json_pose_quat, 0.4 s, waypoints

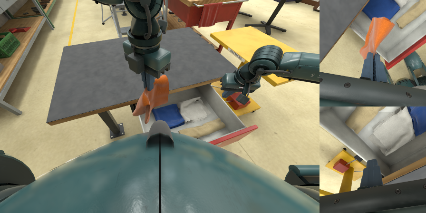R 444 -284 834, 27 -2 -96, 12 99 2, 0. L 365 34 966, 1 2 -100, -64 -77 -2, 3. Base. Head 0 54. Camera 102 0 1224, 58 0 -81, 0 -100 0
{"right": {"position": [0.444, -0.284, 0.834], "rotation": [0.138, 0.059, 0.989, 0.000], "gripper": 0.000}, "left": {"position": [0.365, 0.034, 0.966], "rotation": [0.013, -0.941, 0.338, 0.001], "gripper": 0.003}, "base": [0.000, 0.000, 0.000], "head": [0.001, 0.950]}

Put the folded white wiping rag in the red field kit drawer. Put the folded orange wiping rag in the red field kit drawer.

{"right": {"position": [0.440, -0.289, 0.846], "rotation": [0.134, 0.149, 0.978, 0.058]}, "left": {"position": [0.376, 0.023, 0.952], "rotation": [0.007, -0.898, 0.441, 0.001], "gripper": 0.002}}
